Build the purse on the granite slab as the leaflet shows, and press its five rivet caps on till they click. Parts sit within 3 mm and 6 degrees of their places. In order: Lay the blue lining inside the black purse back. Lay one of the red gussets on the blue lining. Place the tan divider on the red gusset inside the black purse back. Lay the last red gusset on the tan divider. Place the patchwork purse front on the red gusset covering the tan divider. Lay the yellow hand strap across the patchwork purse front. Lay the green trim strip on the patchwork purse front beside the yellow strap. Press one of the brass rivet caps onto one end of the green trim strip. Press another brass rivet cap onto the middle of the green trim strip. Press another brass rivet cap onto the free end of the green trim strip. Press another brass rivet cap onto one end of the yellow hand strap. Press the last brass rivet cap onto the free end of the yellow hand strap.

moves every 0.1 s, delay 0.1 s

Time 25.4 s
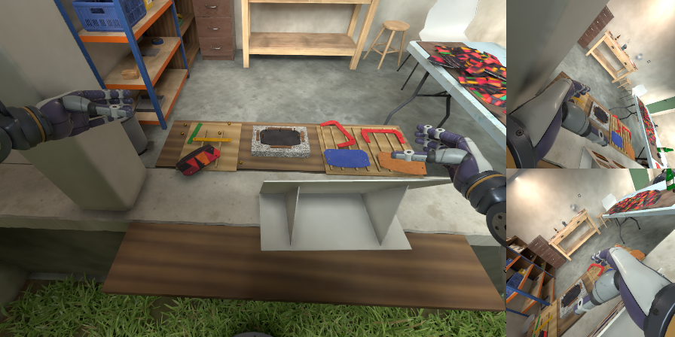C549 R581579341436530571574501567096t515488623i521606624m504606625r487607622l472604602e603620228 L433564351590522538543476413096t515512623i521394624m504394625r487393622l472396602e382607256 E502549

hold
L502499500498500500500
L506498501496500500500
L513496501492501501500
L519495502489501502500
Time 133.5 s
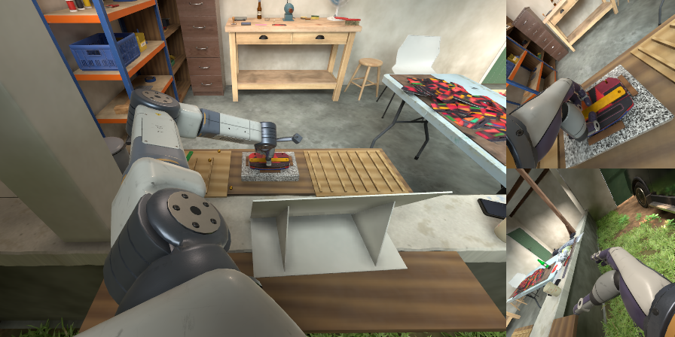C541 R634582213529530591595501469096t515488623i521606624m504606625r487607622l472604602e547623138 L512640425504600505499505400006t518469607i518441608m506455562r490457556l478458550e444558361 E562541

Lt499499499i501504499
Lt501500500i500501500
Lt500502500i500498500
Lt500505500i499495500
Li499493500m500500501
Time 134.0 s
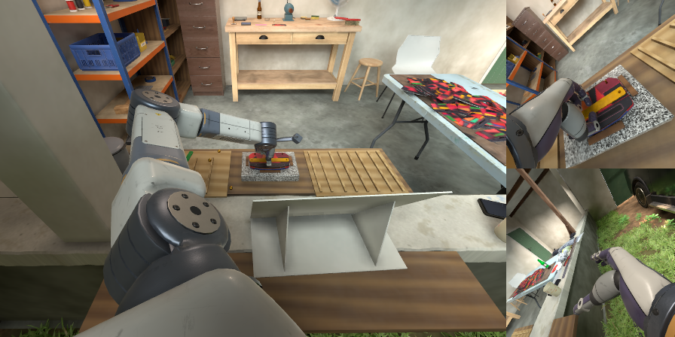C541 R634582213529530591595501469096t515488623i521606624m504606625r487607622l472604602e547623138 L512640425504600505499505400007t518470607i518441608m506455562r490457556l478458550e444558361 E562541

Lt499502500m500501505r500501502l500501501
Lm500501506r500502506l501502505
Lt499499499i500499499m500500506r500502505l501503505
Lt500499499m500500506r500503505l501502506
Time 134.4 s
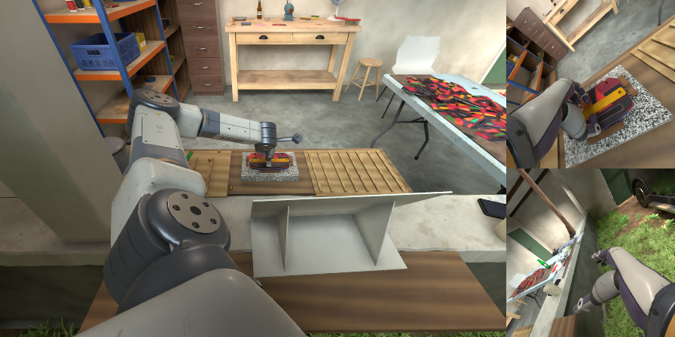C541 R634582213529530591595501469096t515488623i521606624m504606625r487607622l472604602e547623138 L512640425504600505499505400014t518473607i517434608m506456567r490458558l478459552e444558361 E562541

Lm500500505r500502503
Lm500501504r500501503l500500503
hold
Ll500500502
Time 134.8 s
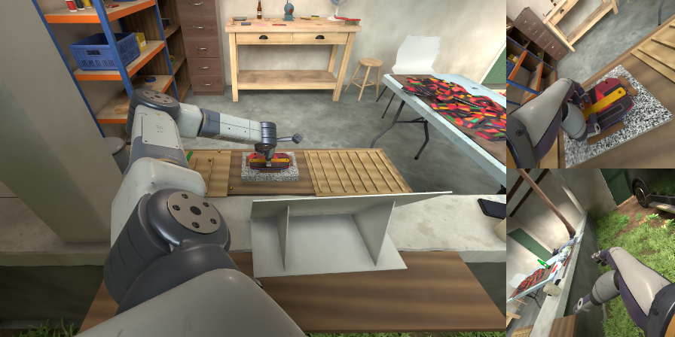C541 R634582213529530591595501469096t515488623i521606624m504606625r487607622l472604602e547623138 L512640425504600505499505400013t517473606i517433607m506456573r490461564l479461558e444558361 E562541

L500499500t500503500i500497500m500500501r500499501
L498493500500499500500r500499501
L494487501500497500500r500499501
L480486505499490500500r500500501
L465491508499483500500
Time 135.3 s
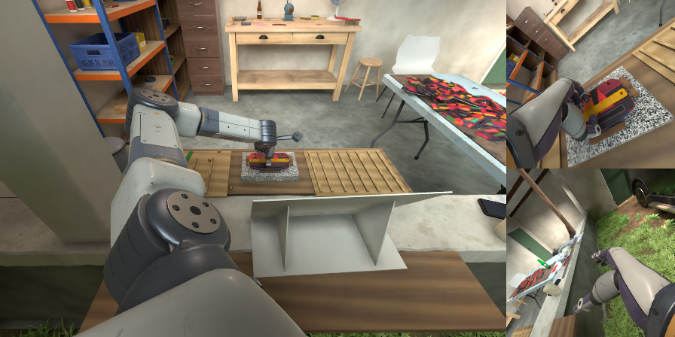C541 R634582213529530591595501469096t515488623i521606624m504606625r487607622l472604602e547623138 L512638425504600505500505400017t517475606i517431607m506457574r490460565l479461560e443557360 E562541

L454496511498477499500
L448500512498475499500
L446503513498474500500
L445506513499473501500
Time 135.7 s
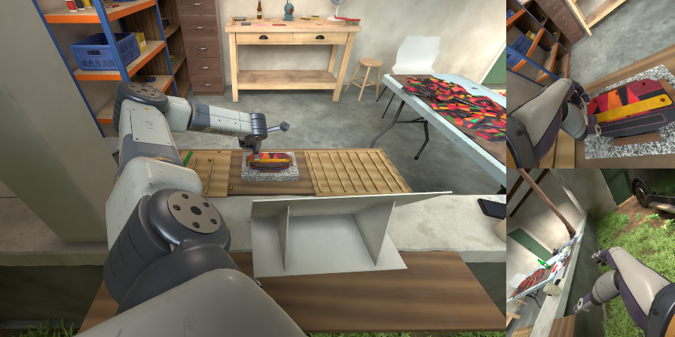C541 R634582213529530591595501469096t515488623i521606624m504606625r487607622l472604602e547623138 L496636429504600504527503404017t518476606i517431607m506457574r490460566l479461560e439553358 E562541

L445508513499473501500
L445508513499473500500
L446508513498473500500
L446508512498473500500
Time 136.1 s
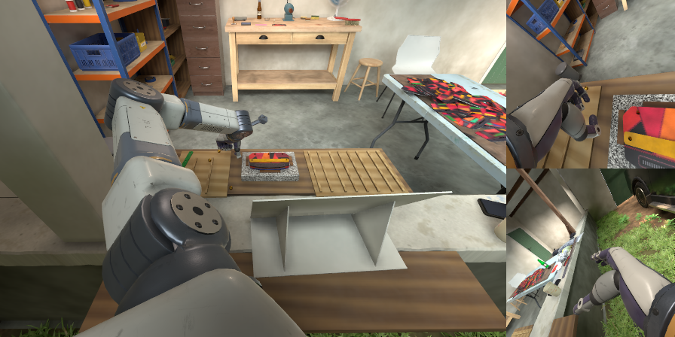C541 R634582213529530591595501469096t515488623i521606624m504606625r487607622l472604602e547623138 L474638433502600503559501420017t518476606i517431607m506457574r490460566l479461560e437552358 E562541

L447509512499473501500
L445509513499473501500
L446509513499473501500
L448508512499474501500
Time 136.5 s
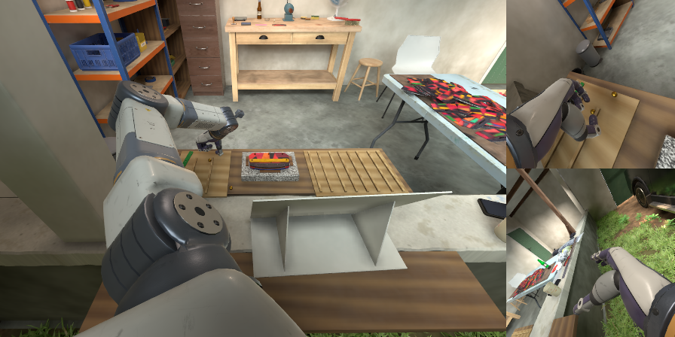C541 R634582213529530591595501469096t515488623i521606624m504606625r487607622l472604602e547623138 L453642438501600502585500447017t518476606i517431607m506457574r490460566l479461560e439554359 E562541

L452507511499476501500
L458506510499480501500
L470505507499485501500
L481503504500490501500e517513504
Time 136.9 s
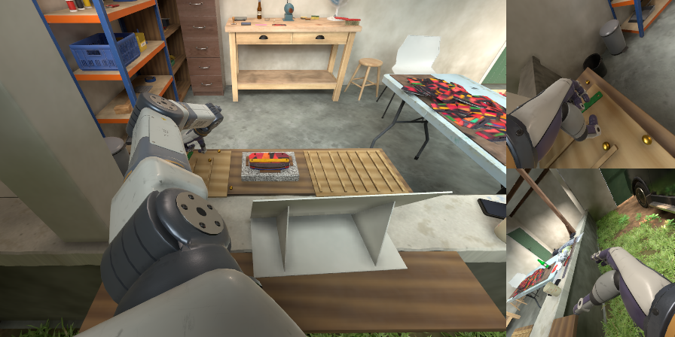C541 R634582213529530591595501469096t515488623i521606624m504606625r487607622l472604602e547623138 L434645442501600500597499476017t518476606i517431607m506457574r490460566l479461560e446562361 E562541

L491501502
L495499502501498500500
hold
hold
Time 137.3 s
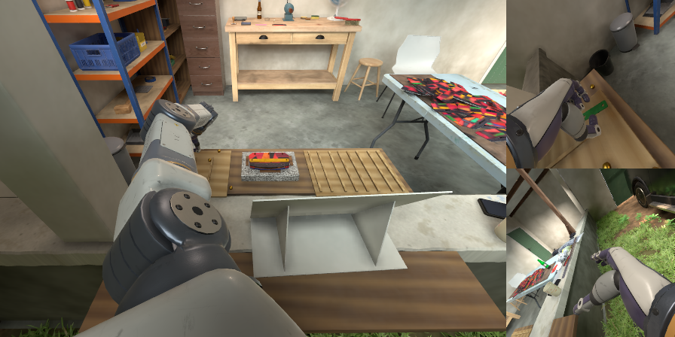C541 R634582213529530591595501469096t515488623i521606624m504606625r487607622l472604602e547623138 L429645443500600500599500485017t518476606i517431607m506457574r490460566l479461560e450565362 E562541

hold
hold
hold
L499505501
L499509502
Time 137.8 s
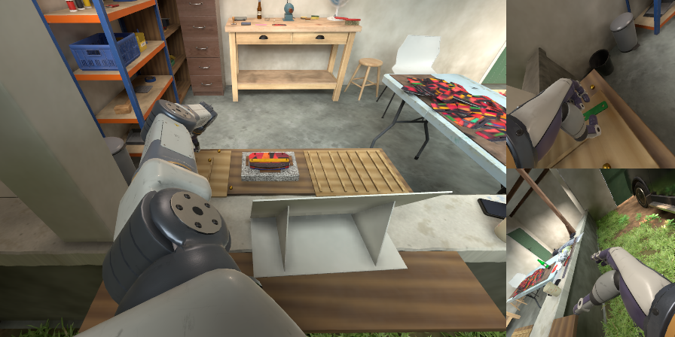C541 R634582213529530591595501469096t515488623i521606624m504606625r487607622l472604602e547623138 L428645444500600500599500486017t518476606i517431607m506457574r490460566l479461560e450565362 E562541

L499513503
L500513502
L500512501
L500509500
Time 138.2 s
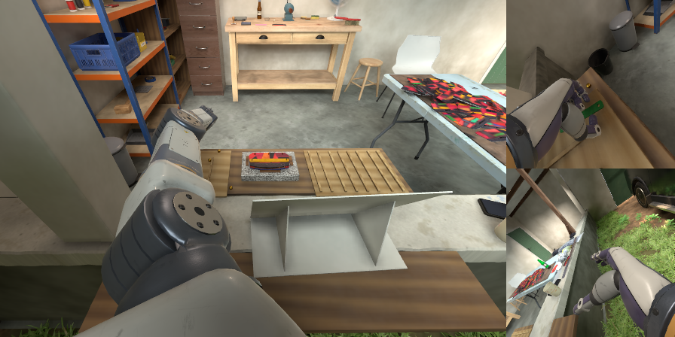C541 R634582213529530591595501469096t515488623i521606624m504606625r487607622l472604602e547623138 L428650444501600500599499486017t518476606i517431607m506457574r490460566l479461560e455570362 E562541

L500505500
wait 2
Li499500501
Lt500494500i500505501
L500501500t500488500i501511501
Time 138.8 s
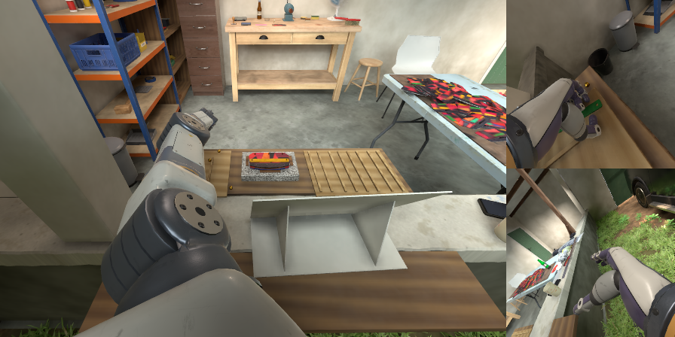C541 R634582213529530591595501469096t515488623i521606624m504606625r487607622l472604602e547623138 L428651445500600500599500486017t517476606i517431607m506457574r490460566l479461560e457573363 E562541

L501501500i501511501
Lt500492500i501505500
Lt500501499i500501499
Lt500504498i501503498m500500499r500500499l500500499
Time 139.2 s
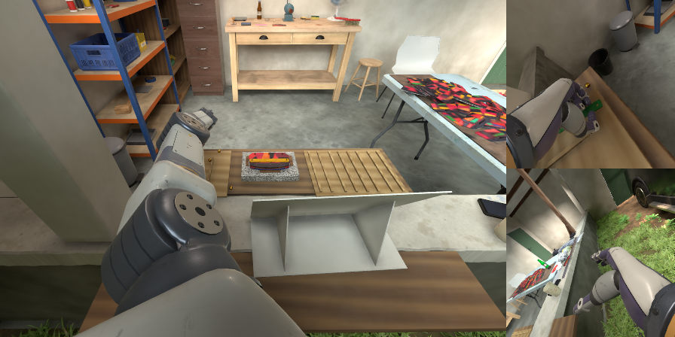C541 R634582213529530591595501469096t515488623i521606624m504606625r487607622l472604602e547623138 L428651445500600501599500486005t517467607i518438609m506457574r490460566l479461560e457573363 E562541

Lt500502497i501506497m500500497r500500497l501500497
Lt501499498i501506498
Lm500500497r500500497
Lt500496499i500505499m500500497r500500497l501500497
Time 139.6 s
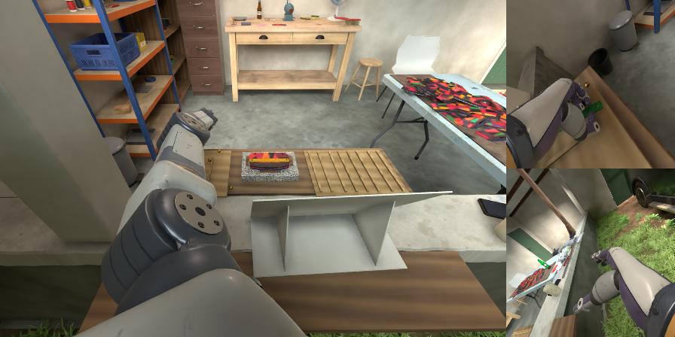C541 R634582213529530591595501469096t515488623i521606624m504606625r487607622l472604602e548623138 L428652444500600500599500486007t517470606i519441607m506457572r490460564l479461558e457573363 E562541

Li501506498m500500497
Lm500500497r500500497
Lm500500497r500500497l500500498
hold
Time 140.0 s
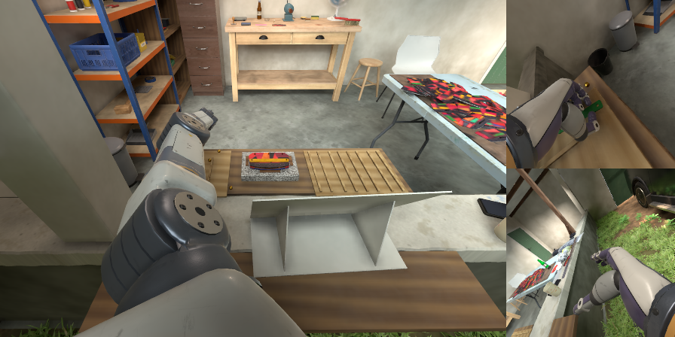C541 R634582213529530591595501469096t515488623i521606624m504606625r487607622l472604602e547623138 L428651445500600500599500486006t518469606i518440608m507456568r491460560l480461555e457573363 E562541

L501497500500501500500m500500497r499499498l500499498
L503490500500502500500
L514484499500507500500
L530482496500513500500m500499498r500499499l500499499
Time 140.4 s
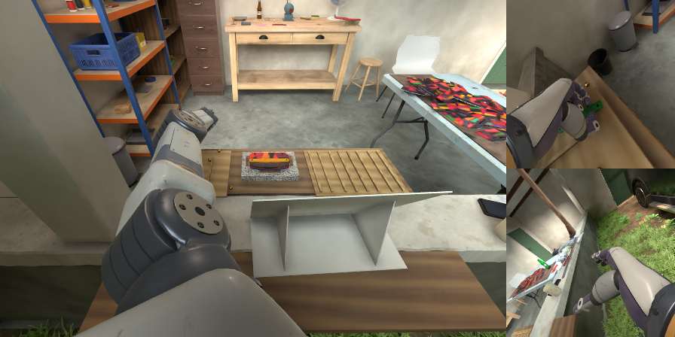C541 R634582213529530591595501469096t515488623i521606624m504606625r487607622l472604602e547623138 L429650444500600500599500484005t518469607i518440608m507456565r490460558l479460553e454570362 E562541

L547485494500520500500
L556487493500524500500
L560490494500526500500m500499499r500499499l500499499
L560490494500526500500
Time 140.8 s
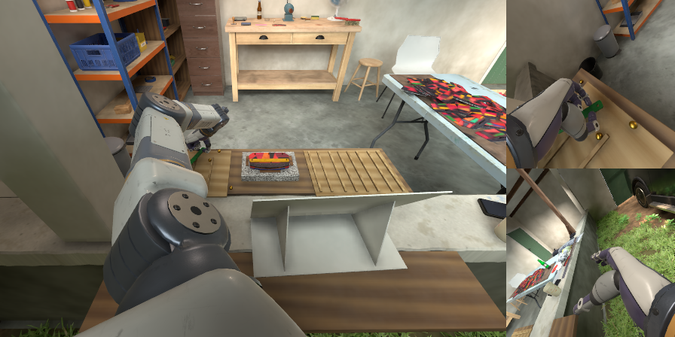C541 R634582213529530591595501469096t515488623i521606624m504606625r487607622l472604602e548623138 L444644443500600500592500462006t518469607i518440608m507455563r490459557l479459552e445560361 E562541

L560490493499526500500
L560489493499526500500r499498499
L560490493500526499500
L560491494500525499500
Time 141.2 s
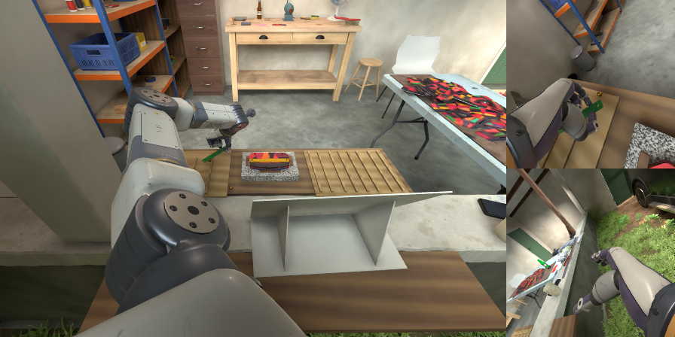C541 R634582213529530591595501469096t515488623i521606624m504606625r487607622l472604602e548623138 L468640440499600500573500432006t518469607i518440608m506455563r490458556l478458551e443557360 E562541

L560490494500526499500
L560491493500526500500
L560491493500526500500
L561492493500526500500
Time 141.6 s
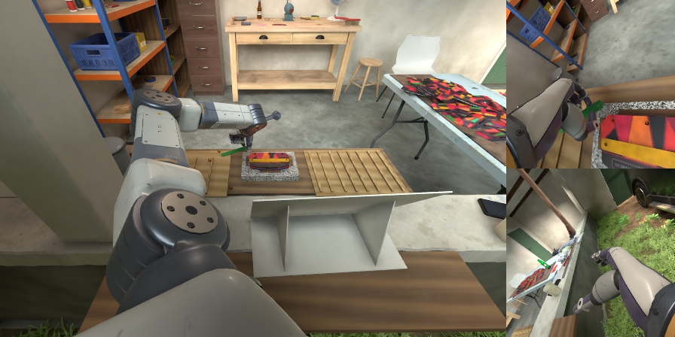C541 R634582213529530591595501469096t515488623i521606624m504606625r487607622l472604602e548623138 L491636438500600500546500411006t518469607i518440608m506455563r490457556l478458551e446558361 E562541

L558493494500524499500e518504506
L554494494500523499500
L543494495500518499500
L529496496500513500500
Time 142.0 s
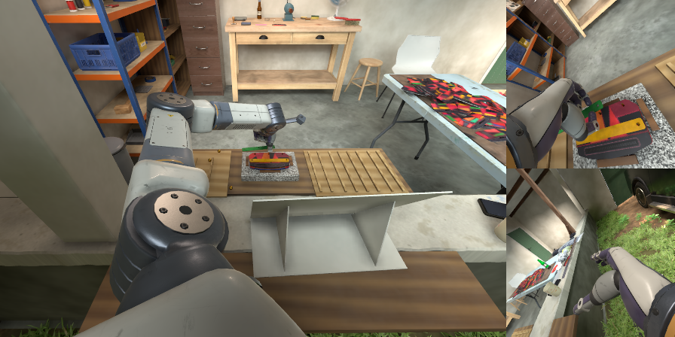C541 R634582213529530591595501469096t515488623i521606624m504606625r487607622l472604602e547623138 L514633436500600500514500401006t518469607i518440608m506455563r490457556l478458551e453560363 E562541

L516498498500507500500
L507500500500504500500
L502500500
hold
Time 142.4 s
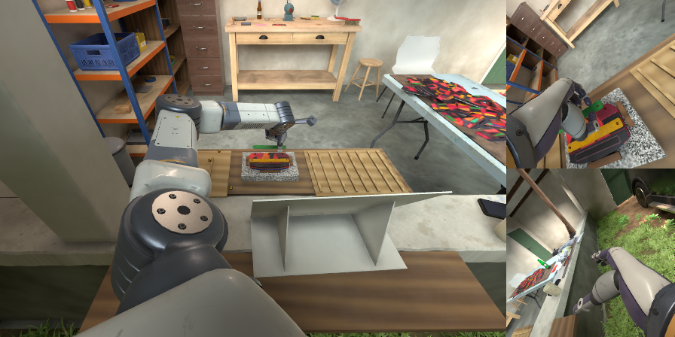C541 R634582213529530591595501469096t515488623i521606624m504606625r487607622l472604602e547623138 L523632435500600500501500400006t518469607i518440608m506455563r490457556l478458551e456562364 E562541

hold
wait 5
L500506501499500500500
L499512502499499499500
L499515502498499499500
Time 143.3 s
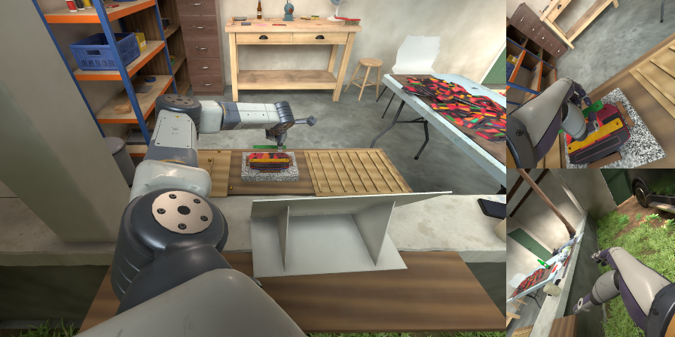C541 R634582213529530591595501469096t515488623i521606624m504606625r487607622l472604602e547623138 L523632435500600500501500400006t518469607i518440608m506455563r490457556l478458551e456562364 E562541

L500515501
L501512500
L500510500
L499506500
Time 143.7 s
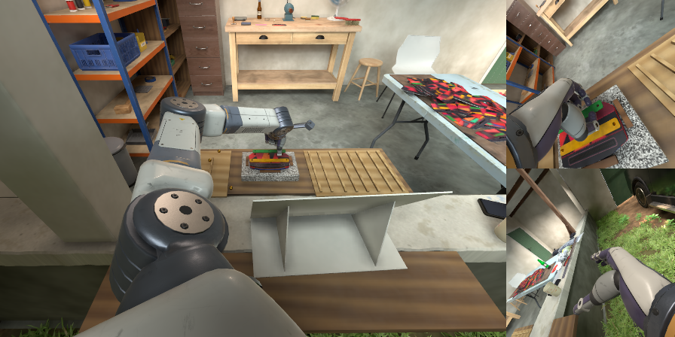C541 R634582213529530591595501469096t515488623i521606624m504606625r487607622l472604602e547623138 L523638435501600498502498400006t518469607i518440608m506455563r490457556l478458551e458564364 E562541

L500505500
L500503500
L500503500
hold
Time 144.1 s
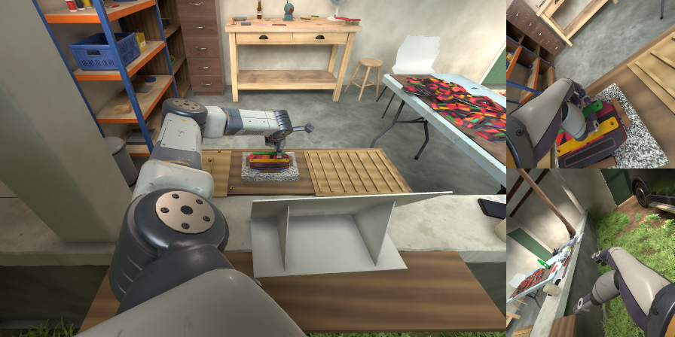C541 R634582213529530591595501469096t515488623i521606624m504606625r487607622l472604602e547623138 L522640435501600498502498400006t518469607i518440608m506455563r490457556l478458551e458564364 E562541

hold
hold
Lt499498499i501505498
Lt499499499i500502499
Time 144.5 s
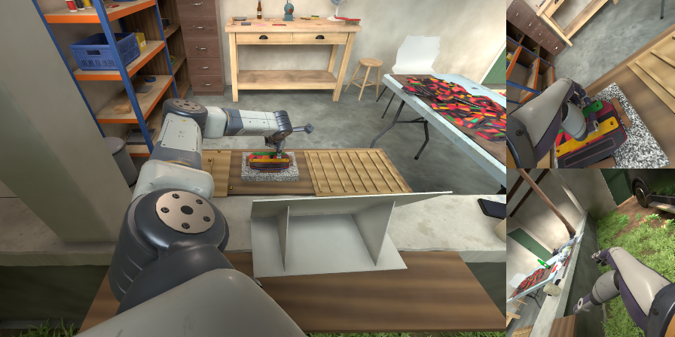C541 R634582213529530591595501469096t515488623i521606624m504606625r487607622l472604602e547623138 L522641435501600498502498400006t518469607i518440608m506455563r490457556l478458551e458565364 E562541

Lt500501500i500499500
Lt500504501i499496500
Lt500506501i499495500
Lt500503500i499495500m500501504r500501502l500501501
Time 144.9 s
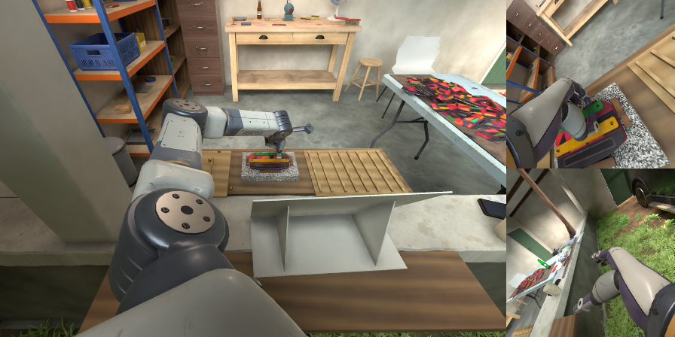C541 R634582213529530591595501469096t515488623i521606624m504606625r487607622l472604602e547623138 L522641435501600498502498400010t518471607i518438608m506455563r490457556l478458551e458565364 E562541

Lm500501506r500502506l501502505
Lt500499499r500501504l500501504
Lm500500506r501503504l500501503
Lm500500505r501502504l501502503
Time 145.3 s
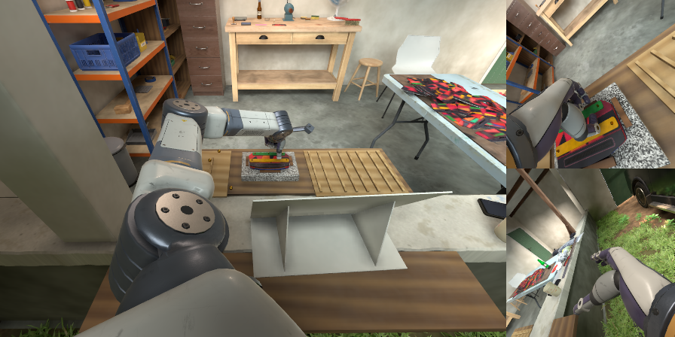C541 R634582213529530591595501469096t515488623i521606624m504606625r487607622l472604602e547623138 L522641435501600498502498400013t518473607i517434608m506456568r490458560l478460555e458564364 E562541

Lm500501505
Lr500500502l501501503
Lr500500502
hold
L499496500t500499500i500501500r500499501l500499501
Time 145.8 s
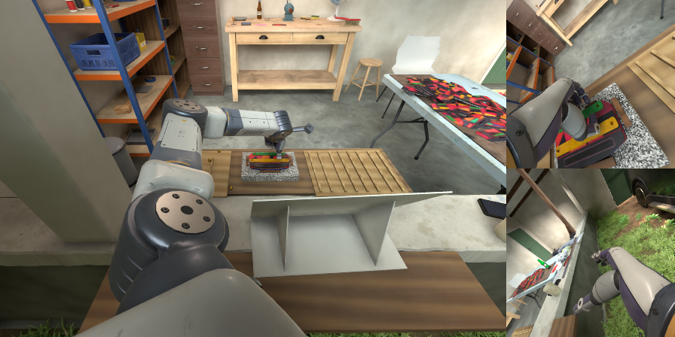C541 R634582213529530591595501469096t515488623i521606624m504606625r487607622l472604602e547623138 L522641435501600498502498400012t518473607i517434608m507457574r491461565l479462559e458564364 E562541

L498490499r499499501
L491486493
L480487484500499500500
L469492475500498500500
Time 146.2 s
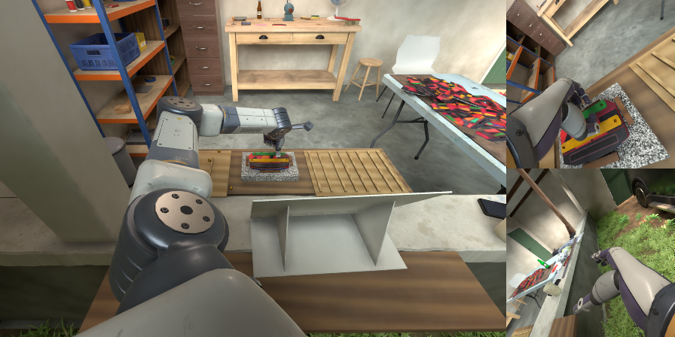C541 R634582213529530591595501469096t515488623i521606624m504606625r487607622l472604602e547623138 L520637433501600498502498400011t518472607i517435608m507457574r490460566l479461559e456563364 E562541

L461497470500498500500
L458502467500498500500
L457504467500498501500
L457506466500498501500
